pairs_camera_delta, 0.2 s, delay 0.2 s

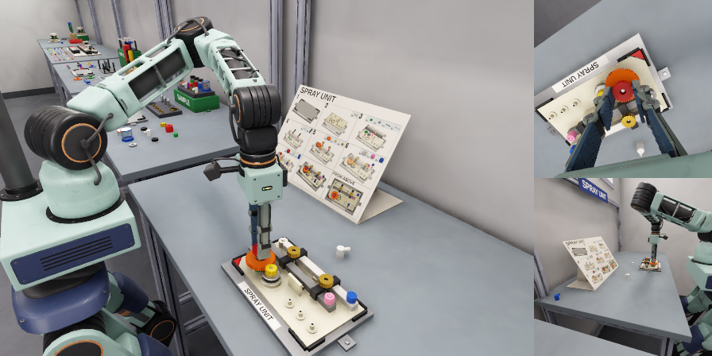R -13 130 686, 1 88 47, -33 -44 84, 30. Base. Camera 525, -1 -88 -47

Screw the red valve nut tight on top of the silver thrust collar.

position x=+1 y=-1 z=+1 rotation rx=+1.5 ry=+47.9 rz=+25.1 grip=-30 | base forward=+0 left=+0 turn_left=+0.0
